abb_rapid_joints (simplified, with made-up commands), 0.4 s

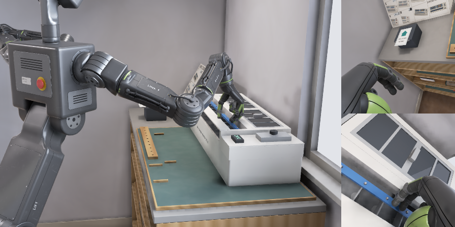R joints 40 58 -16 93 48 -106 52, 468 -463 194, -22 22 -95, 67 -68 -31, 37, tips 15 21 125, 24 72 125, 6 73 125, -10 41 66, -21 39 59. L joints 124 71 -119 136 65 -69 70, 409 250 249, 1 0 -100, -100 1 -1, 47, tips 15 -16 125, 24 -78 126, 6 -78 126, -10 -40 66, -21 -39 59. Torso joints 450. Base. Camera -948 -1238 639, 78 57 -26, 59 -80 1
T_ROB_R: MoveAbsJ [39.7,58.0,-16.3,93.0,47.7,-105.6,51.6], v10, fine, tool0;
T_ROB_R: g_MoveTo 36.6;
T_ROB_R: Set_thumb [14.7,20.8,124.7];
T_ROB_R: Set_index [23.5,72.0,125.3];
T_ROB_R: Set_middle [5.9,72.8,125.3];
T_ROB_R: Set_ring [-9.7,40.7,65.6];
T_ROB_R: Set_little [-21.4,38.9,59.4];
T_ROB_L: MoveAbsJ [123.5,70.7,-118.7,135.7,64.6,-68.9,69.6], v10, fine, tool0;
T_ROB_L: g_MoveTo 47.3;
T_ROB_L: Set_thumb [15.4,-15.8,124.6];
T_ROB_L: Set_index [24.0,-78.1,125.5];
T_ROB_L: Set_middle [6.1,-78.3,125.6];
T_ROB_L: Set_ring [-10.2,-40.4,65.8];
T_ROB_L: Set_little [-21.0,-38.9,59.5];
Set_torso [450.4];
Set_base [0.0,0.0,0.0];

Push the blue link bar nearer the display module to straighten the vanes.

T_ROB_R: MoveAbsJ [39.4,59.8,-18.1,95.4,49.8,-105.6,54.2], v30, fine, tool0;
T_ROB_R: Set_thumb [14.6,21.0,124.7];
T_ROB_R: Set_index [23.6,72.4,125.6];
T_ROB_R: Set_middle [6.0,72.7,125.3];
T_ROB_R: Set_ring [-9.8,40.6,65.1];
T_ROB_R: Set_little [-21.3,38.9,59.2];
T_ROB_L: MoveAbsJ [123.5,70.7,-118.7,135.6,64.7,-68.9,69.6], v10, fine, tool0;
T_ROB_L: Set_thumb [15.3,-15.4,124.5];
T_ROB_L: Set_index [24.0,-78.6,125.5];
T_ROB_L: Set_middle [6.0,-79.0,125.7];
T_ROB_L: Set_ring [-10.3,-40.5,65.7];
T_ROB_L: Set_little [-20.6,-38.9,59.4];
